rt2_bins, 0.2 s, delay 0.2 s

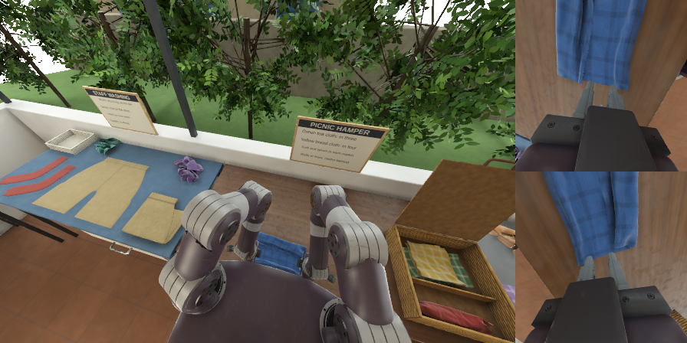R 279 -133 63, 27 6 -96, 96 -5 27, 28. L 274 105 62, 26 -9 -96, -96 3 -27, 28. Base. Head 15 48. Camera 18 21 962, 64 17 -74, 26 -97 0

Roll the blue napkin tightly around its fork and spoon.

0 120 127 127 125 144 128 179 117 126 127 134 144 128 179 128 128 128 128 128
